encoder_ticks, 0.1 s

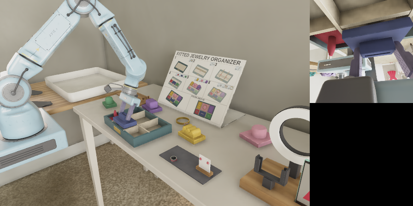R joints 5 42 -19 114 -10 60 -39, 415 -142 76, -44 4 -90, -6 -100 -1, 53. Torso joints 489. Camera -28 -949 481, 57 73 -37, 78 -63 -5
2104,2525,1837,3349,1936,2726,1599,53,489

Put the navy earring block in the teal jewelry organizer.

2106,2534,1840,3348,1940,2721,1600,43,489
